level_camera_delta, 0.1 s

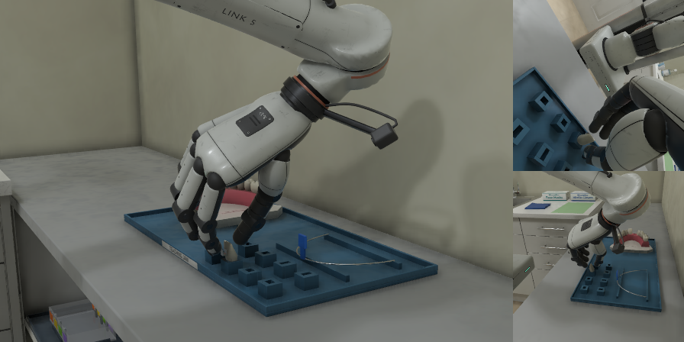R -44 243 835, -22 89 41, -87 1 -49, 22, tips 22 45 177, 30 88 178, 6 88 178, -17 89 172, -39 92 155. Base. Camera 1159, 0 19 98, 100 2 0

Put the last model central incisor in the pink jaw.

R501507500500500500499t500501499i500499500m500499500l500500500 B500500500
